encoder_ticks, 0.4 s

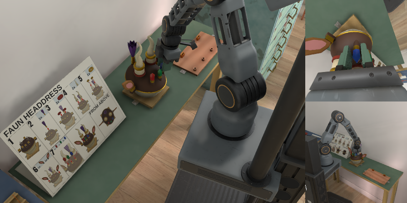R joints 35 23 128 20 30 -101, 370 -180 157, 12 12 -99, -74 67 -1, 25. Torso joints 517. Base. Camera 32 754 1152, 24 -58 -78, -92 -38 0
2450,2305,3499,2276,2387,900,25,517,0,0,2048

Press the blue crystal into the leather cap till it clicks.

2475,2181,3537,2205,2473,948,60,517,0,0,2048
